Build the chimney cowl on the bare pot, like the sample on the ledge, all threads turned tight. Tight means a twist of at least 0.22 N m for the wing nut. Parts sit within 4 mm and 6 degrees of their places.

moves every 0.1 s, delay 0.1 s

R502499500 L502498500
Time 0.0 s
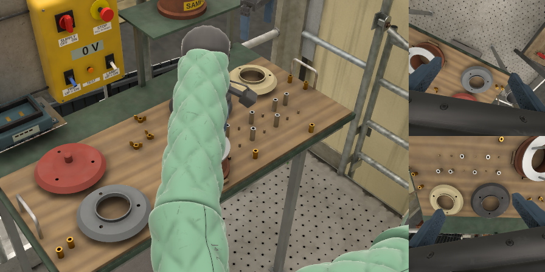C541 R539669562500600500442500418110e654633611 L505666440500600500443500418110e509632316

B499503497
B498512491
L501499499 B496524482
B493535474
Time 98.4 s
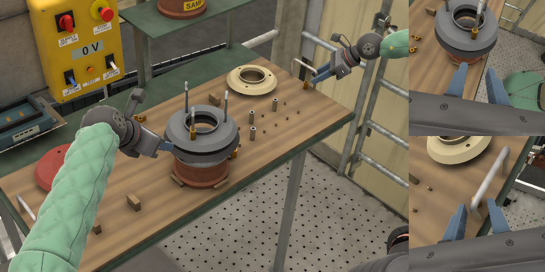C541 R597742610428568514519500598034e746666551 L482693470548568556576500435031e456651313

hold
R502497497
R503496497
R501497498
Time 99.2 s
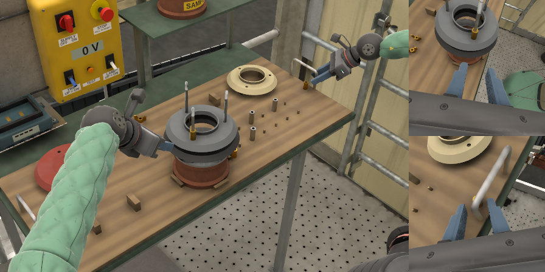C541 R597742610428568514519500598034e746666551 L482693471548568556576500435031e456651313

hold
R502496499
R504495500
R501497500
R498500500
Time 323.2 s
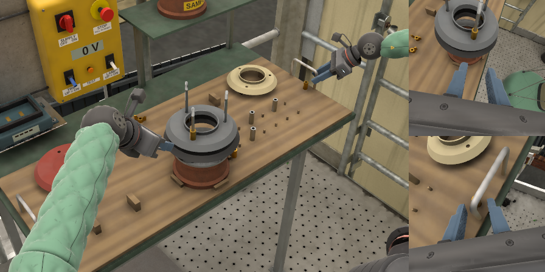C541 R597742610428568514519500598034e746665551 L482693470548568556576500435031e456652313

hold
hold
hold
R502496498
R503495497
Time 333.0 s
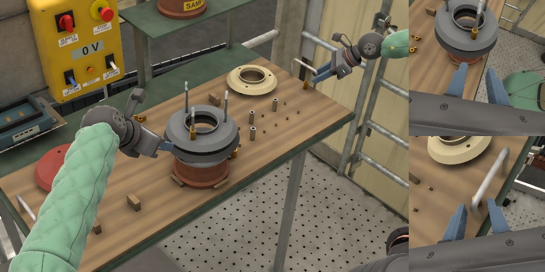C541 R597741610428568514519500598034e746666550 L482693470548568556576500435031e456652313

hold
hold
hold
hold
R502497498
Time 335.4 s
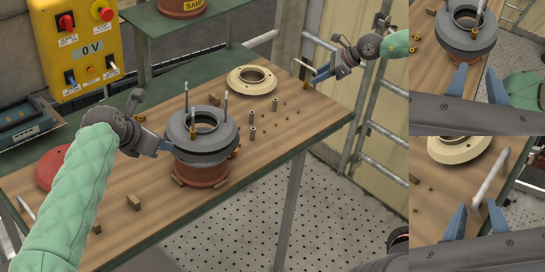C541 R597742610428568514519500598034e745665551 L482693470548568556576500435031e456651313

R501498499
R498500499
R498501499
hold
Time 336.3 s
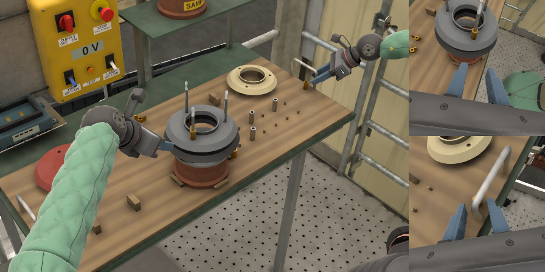C541 R597742610428568514519500598034e746665551 L482693470548568556576500435031e456651313

R501497499
R498500499
hold
R499499499
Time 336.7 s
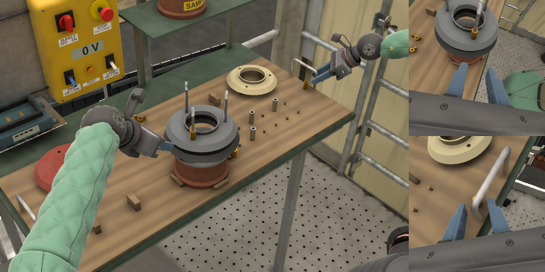C541 R597742610428568514519500598034e746665551 L482693470548568556576500435031e456651313

hold
hold
R502497499
R503496499
R501497499
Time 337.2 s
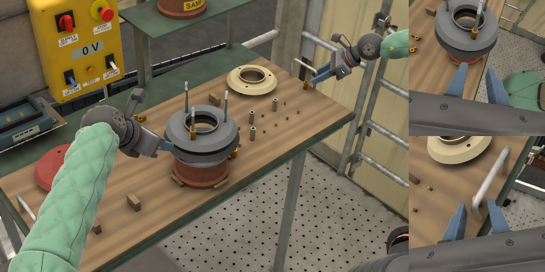C541 R597742610428568514519500598034e746665551 L482693471548568556576500435031e456651313

R498500500
hold
hold
hold
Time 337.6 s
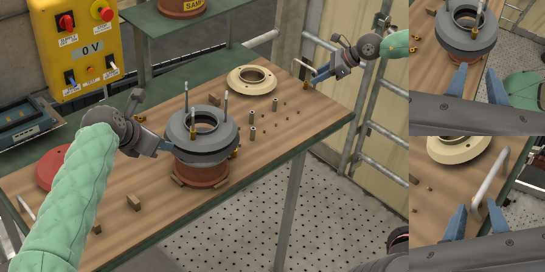C541 R597742610428568514519500598034e745665551 L482693471548568556576500435031e456651313

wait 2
R502497498
R503496497
R501497498
R498500499
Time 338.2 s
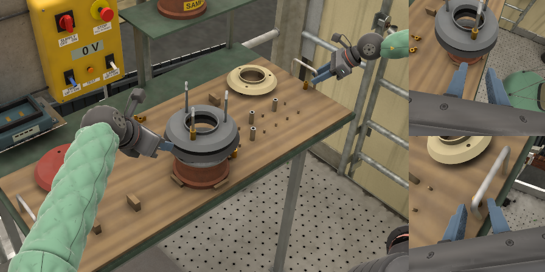C541 R597742610428568514519500598034e746665550 L482693471548568556576500435031e456651313

hold
hold
hold
hold
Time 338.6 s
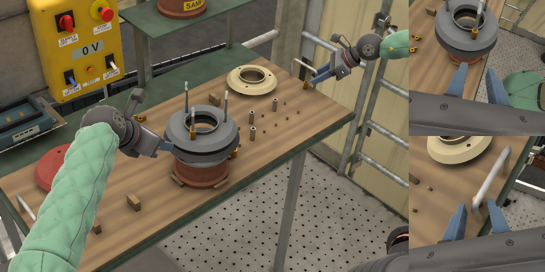C541 R597742610428568514519500598034e746665551 L482693471548568556576500435031e456651313

hold
R502497499
R503496498
R501497498
R498500499
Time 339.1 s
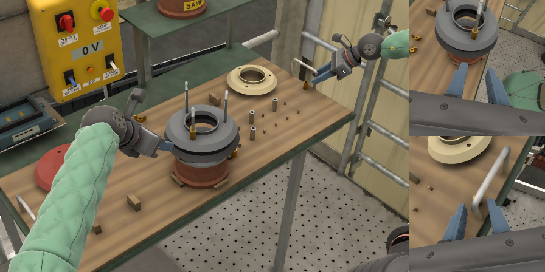C541 R597742610428568514519500598034e746665550 L482693471548568556576500435031e456651313

hold
hold
R500498499
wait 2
R502497499
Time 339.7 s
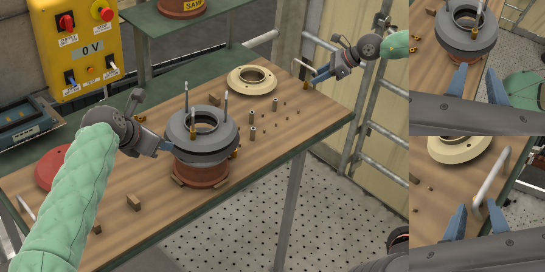C541 R597742610428568514519500598034e746665551 L482693471548568556576500435031e456651313

R503496500
R501497500
R499500500
R498501500
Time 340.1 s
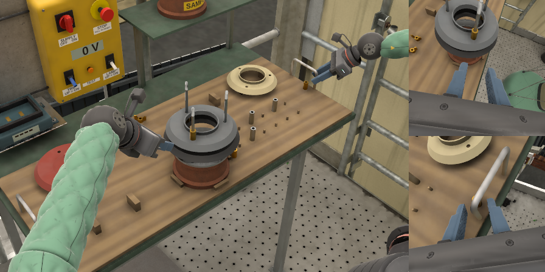C541 R597742610428568514519500598034e746666550 L482693470548568556576500435031e456651313

hold
hold
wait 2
R502496497
R503495497
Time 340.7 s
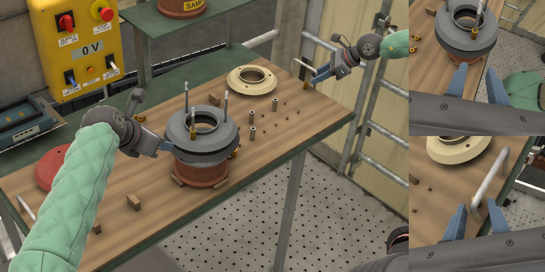C541 R597742610428568514519500598034e745666551 L482693470548568556576500435031e456651313

R501497498
R498500499
R498501499
hold
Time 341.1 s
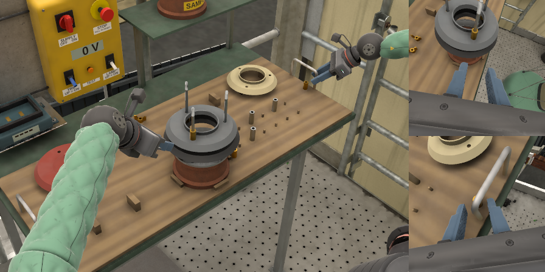C541 R597742610428568514519500598034e746666551 L482693470548568556576500435031e456651313

hold
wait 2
R502497499
R503496499
R501497499
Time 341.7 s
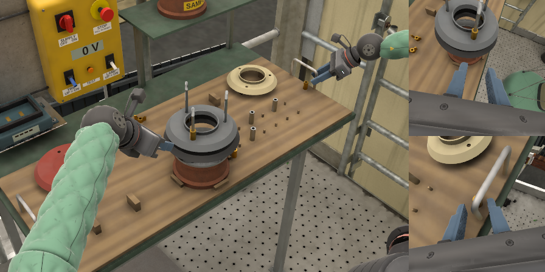C541 R597742610428568514519500598034e746666551 L482693471548568556576500435031e456651313

R498500499
hold
hold
R500498499
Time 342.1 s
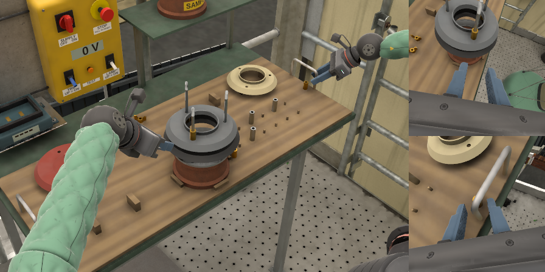C541 R597742610428568514519500598034e746666551 L482693470548568556576500435031e456651313

hold
hold
R502497499
R503496498
R501497498
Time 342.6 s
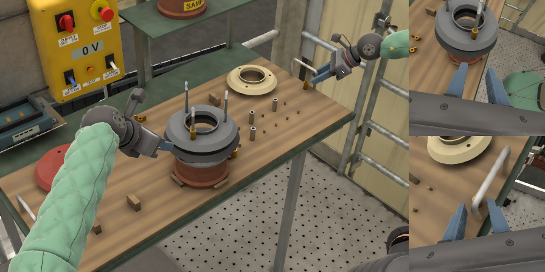C541 R597742610428568514519500598034e746666551 L482693471548568556576500435031e456651313

R498500499
hold
hold
hold
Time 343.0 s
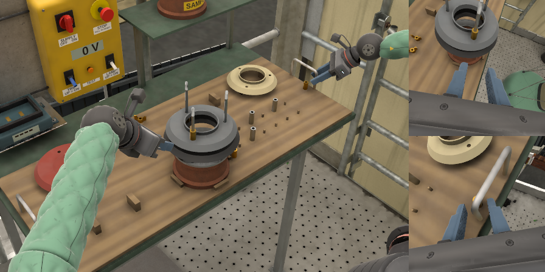C541 R597742610428568514519500598034e746666551 L482693471548568556576500435031e456651313

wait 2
R502497499
R503496499
R501498499
R498500499
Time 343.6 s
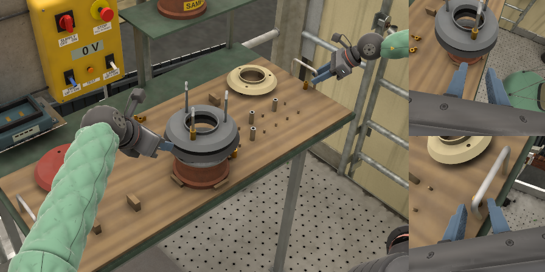C541 R597742610428568514519500598034e746666550 L482693471548568556576500435031e456651313

hold
R499499499
hold
hold
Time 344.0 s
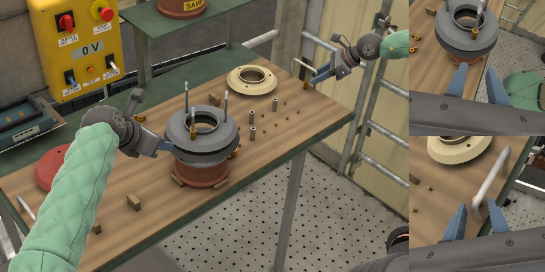C541 R597742610428568514519500598034e746666551 L482693471548568556576500435031e456651313

R502497499
R503496498
R501497498
R498500499
hold
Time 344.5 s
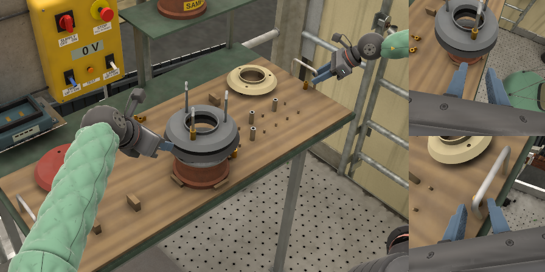C541 R597742610428568514519500598034e746666550 L482693470548568556576500435031e456651313

hold
hold
hold
hold
R502497499
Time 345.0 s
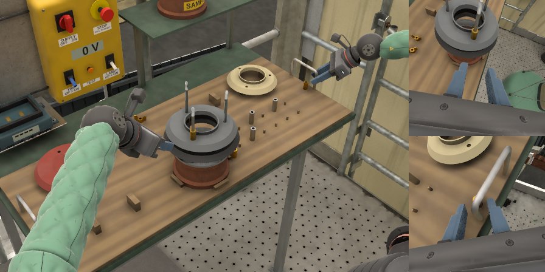C541 R597742610428568514519500598034e746666551 L482693470548568556576500435031e456651313

R503496499
R501497499
R498500499
hold
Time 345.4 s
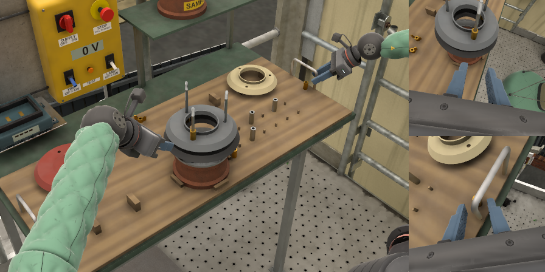C541 R597742610428568514519500598034e746666550 L482693470548568556576500435031e456651313

hold
hold
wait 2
R502497500
R503496500
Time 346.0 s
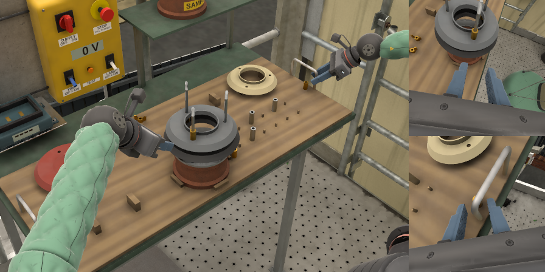C541 R597742610428568514519500598034e746666551 L482693470548568556576500435031e456651313

R501498500
R499500500
R498500499
R499499499
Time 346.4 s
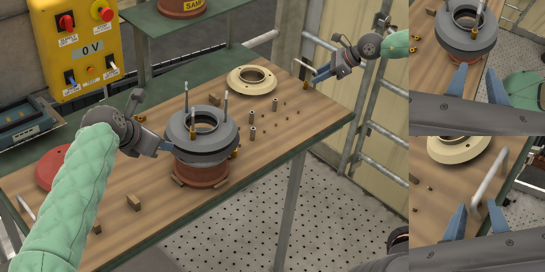C541 R597742611428568514519500598034e746666551 L482693470548568556576500435031e456651313

Re493496504
hold
hold
R502496498
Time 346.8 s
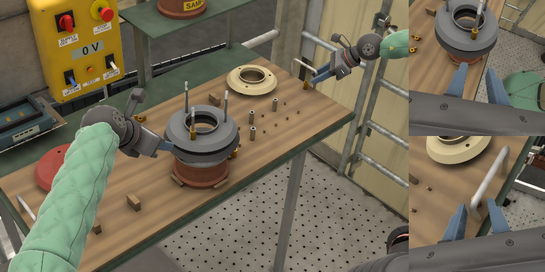C541 R597742611428568514519500598034e745665551 L482693471548568556576500435031e456651313

R503495497
R501497497
R498500498
R497501499
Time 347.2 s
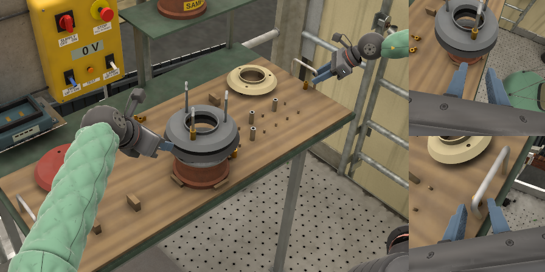C541 R598742610428568514519500598034e746665550 L482693470548568556576500435031e456651313

hold
hold
hold
hold
hold
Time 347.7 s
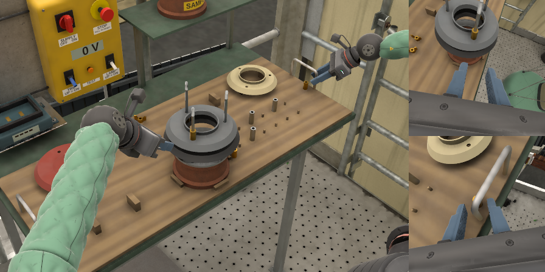C541 R597742610428568514519500598034e746665551 L482693471548568556576500435031e456651313

R502496499
R503495499
R501497499
R499500499
